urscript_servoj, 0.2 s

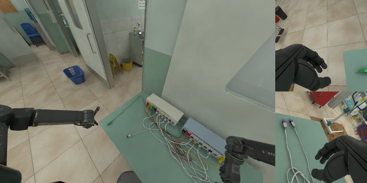R joints 71 86 -128 99 -79 69 13, 166 -454 152, -1 12 -99, -98 20 4, 19, tips 13 24 104, 20 55 106, 5 55 105, -8 34 55, -18 33 50. L joints 82 57 -128 109 -136 64 -26, 432 310 172, 9 -29 -95, -25 -93 26, 17, tips 13 -24 105, 20 -54 105, 5 -54 105, -8 -33 56, -18 -33 50. Torso joints 921. Base. Camera 134 0 813, 70 0 -71, 1 -100 0
servoj([1.2470, 1.5045, -2.2385, 1.7300, -1.3748, 1.1993, 0.2296]) # right
rq_move(196) # right
set_thumb([0.013, 0.024, 0.104]) # right
set_index([0.020, 0.055, 0.106]) # right
set_middle([0.005, 0.055, 0.105]) # right
set_ring([-0.008, 0.034, 0.055]) # right
set_little([-0.018, 0.033, 0.050]) # right
servoj([1.4332, 0.9904, -2.2287, 1.9052, -2.3661, 1.1213, -0.4584]) # left
rq_move(201) # left
set_thumb([0.013, -0.024, 0.105]) # left
set_index([0.020, -0.054, 0.105]) # left
set_middle([0.005, -0.054, 0.105]) # left
set_ring([-0.008, -0.033, 0.056]) # left
set_little([-0.018, -0.033, 0.050]) # left
set_torso([0.921])
set_base([0.000, 0.000, 0.0000])

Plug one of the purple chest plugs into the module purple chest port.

servoj([1.1694, 1.5058, -2.2766, 1.6288, -1.2402, 1.1086, 0.2581]) # right
rq_move(195) # right
set_index([0.020, 0.056, 0.106]) # right
set_middle([0.006, 0.055, 0.105]) # right
set_ring([-0.008, 0.033, 0.055]) # right
set_little([-0.018, 0.033, 0.049]) # right
rq_move(202) # left
set_ring([-0.009, -0.033, 0.056]) # left
set_base([0.000, 0.000, 0.0002])
